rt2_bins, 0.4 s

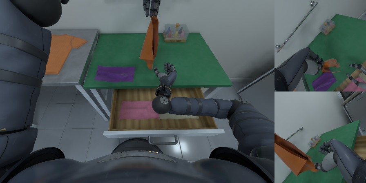R 511 -124 886, 92 34 -17, 35 -93 7, 41, tips 15 19 125, 21 75 126, 4 75 125, -13 76 122, -28 78 109. L 598 -68 1087, -20 4 -98, -96 20 21, 0, tips 19 -50 119, 22 -56 127, 5 -39 121, -12 -47 122, -28 -83 110. Base. Head 0 57. Camera 120 0 1263, 54 0 -84, 0 -100 0

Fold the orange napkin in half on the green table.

0 130 135 126 143 119 113 147 128 128 128 128 128 128 128 128 128 128 128 128 128 128 128 128 128 128 128 128 128 255 128 128 128 128 128 128 128 128 128 128 128 128 128 128 128 128 128 128 128 128
